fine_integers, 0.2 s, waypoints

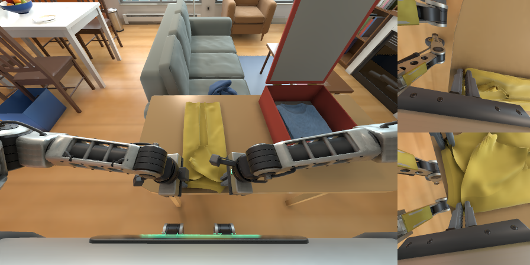R 263 -87 17, 7 26 -96, 100 0 7, 7. L 259 51 16, 7 -26 -96, 100 0 7, 9. Base. Head 0 54. Camera 112 0 514, 58 0 -81, 0 -100 0
26341,-8735,1728,-21017,-21191,-3549,724,25926,5108,1633,20631,20368,-1993,857,0,0,0,11,9499

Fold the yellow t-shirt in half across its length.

26541,-8734,1428,-21017,-21191,-3549,224,26132,5206,1335,20651,20422,-2023,823,-12,0,0,11,9490
